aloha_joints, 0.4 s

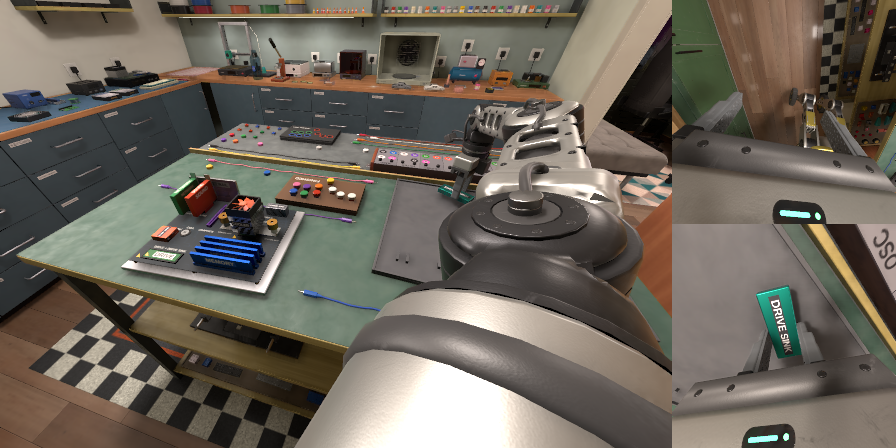R joints 71 94 -98 30 -65 77 -53, 147 -787 42, 0 0 -100, -23 -97 0, 36. L joints 136 68 -106 94 -70 115 -152, 381 384 317, 0 0 -100, 0 -100 0, 110. Torso joints 414. Base. Head -55 40. Camera 89 -70 437, 44 -63 -64, -82 -57 0
[2.370, 1.182, -1.848, 1.642, -1.229, 2.011, -2.645, 1.00, 1.233, 1.636, -1.717, 0.530, -1.136, 1.352, -0.926, 0.32, 0.414, 0.000, 0.000, 0.000, -0.958, 0.697]

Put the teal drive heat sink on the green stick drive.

[2.370, 1.183, -1.848, 1.644, -1.229, 2.010, -2.645, 1.00, 1.347, 1.754, -1.567, 0.800, -1.390, 1.444, -0.762, 0.23, 0.414, 0.000, 0.000, 0.000, -0.958, 0.697]
